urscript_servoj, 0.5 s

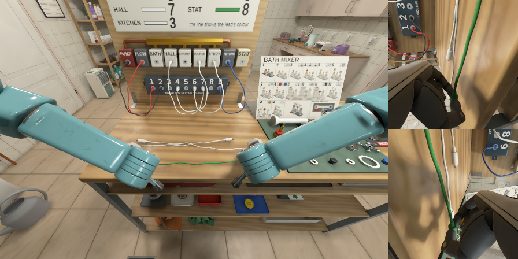R joints 124 29 -130 131 49 -102 86, 479 -256 27, 6 -71 -71, 100 6 3, 2, tips 18 34 106, 18 59 108, 7 44 71. L joints 122 26 -126 132 56 -108 93, 453 249 28, -2 71 -71, -100 -5 -3, 2, tips 18 -34 106, 18 -59 107, 7 -43 71. Torso joints 201. Base. Head 0 41. Camera 199 0 411, 75 0 -66, 0 -100 0
servoj([2.1616, 0.5081, -2.2619, 2.2910, 0.8502, -1.7749, 1.5068]) # right
rq_move(249) # right
set_thumb([0.018, 0.034, 0.106]) # right
set_index([0.018, 0.059, 0.108]) # right
set_middle([0.007, 0.044, 0.071]) # right
servoj([2.1244, 0.4578, -2.2025, 2.3045, 0.9783, -1.8912, 1.6318]) # left
rq_move(249) # left
set_thumb([0.018, -0.034, 0.106]) # left
set_index([0.018, -0.059, 0.107]) # left
set_middle([0.007, -0.043, 0.071]) # left
set_torso([0.201])
set_base([0.000, 0.000, 0.0000])
set_head([0.0009, 0.7218])

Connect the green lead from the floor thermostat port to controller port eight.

servoj([2.2065, 0.5257, -2.2314, 2.3049, 0.8965, -1.7797, 1.4686]) # right
rq_move(255) # right
set_thumb([0.018, 0.038, 0.104]) # right
set_index([0.019, 0.054, 0.106]) # right
set_middle([0.007, 0.044, 0.066]) # right
servoj([2.2015, 0.4520, -2.2019, 2.3174, 1.0500, -1.8684, 1.6232]) # left
rq_move(255) # left
set_thumb([0.018, -0.037, 0.105]) # left
set_index([0.019, -0.055, 0.106]) # left
set_middle([0.007, -0.043, 0.066]) # left
set_torso([0.204])
set_base([0.000, 0.000, 0.0001])
